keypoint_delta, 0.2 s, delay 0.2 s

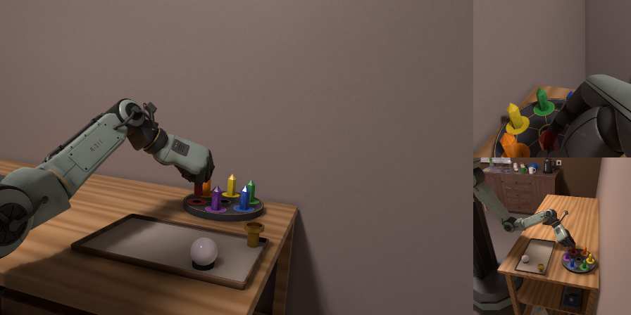R -88 209 894, 14 74 66, 98 -2 -18, 8, tips 19 37 148, 21 74 150, 8 54 76, -13 52 67. Base. Camera 1098, 1 16 99, 100 -7 0

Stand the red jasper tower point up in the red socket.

R500504500508500498492500501t501507499i500496499m500500500r500499500 B500500500
